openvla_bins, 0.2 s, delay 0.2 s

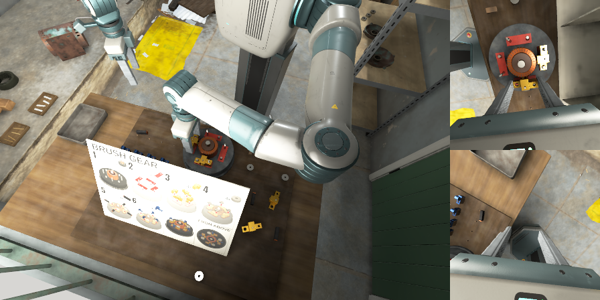R -338 -285 781, -3 43 90, -9 -90 42, 72. L -110 -32 730, -4 43 90, -29 86 -42, 62. Base. Camera 746, 3 -43 -90

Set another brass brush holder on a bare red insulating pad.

128 128 128 128 128 128 143 127 130 132 128 128 128 103 128 128 128
